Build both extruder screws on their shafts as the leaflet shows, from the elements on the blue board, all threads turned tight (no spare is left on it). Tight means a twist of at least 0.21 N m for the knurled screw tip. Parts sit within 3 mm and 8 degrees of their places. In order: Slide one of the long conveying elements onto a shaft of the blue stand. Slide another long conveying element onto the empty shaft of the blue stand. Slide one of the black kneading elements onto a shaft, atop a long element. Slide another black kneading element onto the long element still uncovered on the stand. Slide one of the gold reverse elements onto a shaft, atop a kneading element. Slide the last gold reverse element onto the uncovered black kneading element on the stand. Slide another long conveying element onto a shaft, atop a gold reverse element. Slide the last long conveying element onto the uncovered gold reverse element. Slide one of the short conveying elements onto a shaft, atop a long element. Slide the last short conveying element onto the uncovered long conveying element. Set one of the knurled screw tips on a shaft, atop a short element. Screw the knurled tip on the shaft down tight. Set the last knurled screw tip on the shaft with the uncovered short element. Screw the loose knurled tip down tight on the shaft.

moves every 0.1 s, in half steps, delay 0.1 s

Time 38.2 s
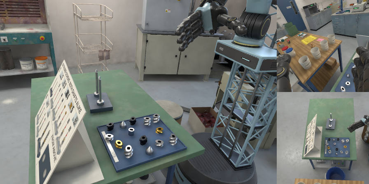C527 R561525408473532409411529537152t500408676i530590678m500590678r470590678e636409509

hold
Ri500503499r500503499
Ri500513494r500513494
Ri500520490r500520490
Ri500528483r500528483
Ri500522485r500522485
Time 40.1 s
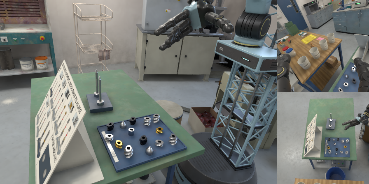C527 R548525407478536409412534535152t500407676i530625657m500590678r470625657e628411506

R389502492511492488500
R389500492515492489500
R391498490516492492500
R391498492518494494500e443536464
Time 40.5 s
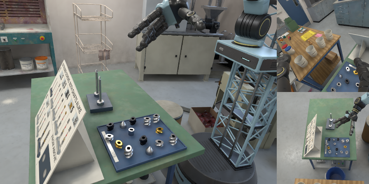C527 R526525405487545411414539532152t500407676i530625657m500590678r470625657e614417501

R391500490520496495500
R392500488523498497500
R392498488523500499500
R391496490524504502500
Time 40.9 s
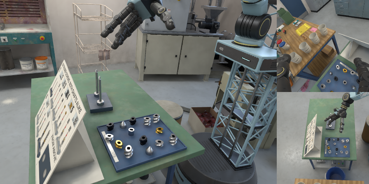C527 R504525403493557418414538534152t500407676i530625657m500590678r470625657e602426493

R392498488524506502500e455554446
R394500487524508504500
R394500487525510506500
R394500487525514508500
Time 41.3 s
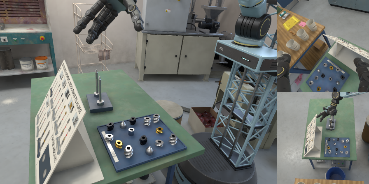C527 R482525401491571430415531542152t500407676i530625657m500590678r470625657e592437483

R392498488522516510500
R394500487520520511500
R394502487519522515500
R402502487517522516500e466576453
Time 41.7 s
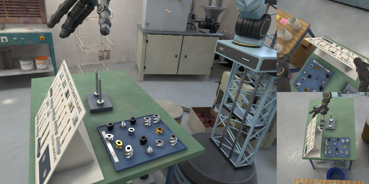C527 R460526399481581444418518555152t500407676i530625657m500590678r470625657e582452473

R412500489513522515500
R432502492507518512500
R452500495503514511500
R468498496502510509500
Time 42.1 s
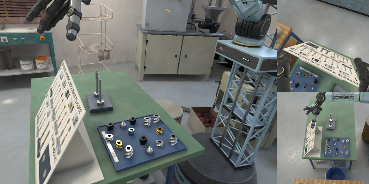C527 R442526396467583456426506567152t500407676i530625657m500590678r470625657e575467466

R478498497502508507500
R480502497501506504500
R482500498501506504500
R486500499
